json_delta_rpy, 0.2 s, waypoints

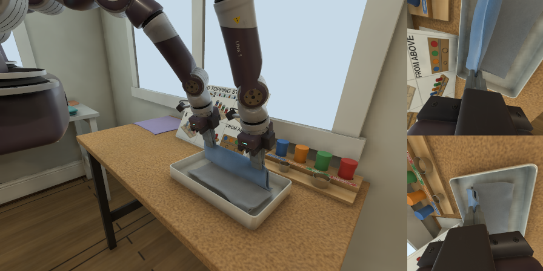R 532 -288 115, 32 0 -95, -95 0 -32, 5. L 539 -99 117, 33 1 -94, -94 0 -33, 5. Base. Camera 70 -523 393, 66 65 -37, 70 -71 2

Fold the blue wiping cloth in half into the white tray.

{"right": {"position": {"x": -4.3, "y": -0.6, "z": -5.3}, "rotation": {"roll": 0.0, "pitch": -0.3, "yaw": 0.0}}, "left": {"position": {"x": -4.6, "y": 0.1, "z": -5.4}, "rotation": {"roll": -0.4, "pitch": -0.4, "yaw": 0.0}}}
